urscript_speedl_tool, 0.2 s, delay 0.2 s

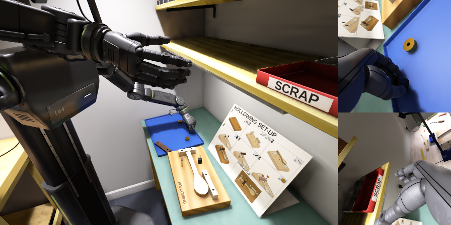R 4 58 310, 92 16 35, 29 30 -91, 81, tips 13 -10 103, 18 89 104, 3 90 105, -11 90 102, -24 88 86. L 82 677 935, 16 98 9, -49 0 87, 17, tips 13 -23 105, 20 -52 106, 5 -53 105, -9 -33 55, -18 -32 50. Base. Camera 703, -4 49 87, 100 8 0

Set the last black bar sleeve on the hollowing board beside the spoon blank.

speedl(in_tool([0.000, 0.001, -0.001, 0.00, 0.00, 0.00]), a=5) # right
rq_move(0) # right
set_thumb([0.000, 0.000, 0.000]) # right
set_index([0.000, 0.000, 0.000]) # right
set_middle([0.000, 0.000, 0.000]) # right
set_ring([0.000, 0.000, 0.000]) # right
set_little([0.000, 0.000, 0.000]) # right
speedl(in_tool([0.000, 0.000, 0.000, 0.00, 0.00, 0.00]), a=5) # left
rq_move(221) # left
set_thumb([-0.002, -0.011, -0.003]) # left
set_index([-0.003, 0.006, -0.003]) # left
set_middle([0.000, -0.007, 0.001]) # left
set_ring([0.000, 0.000, 0.000]) # left
set_little([0.000, 0.000, 0.000]) # left
set_base([0.000, 0.000, 0.00])
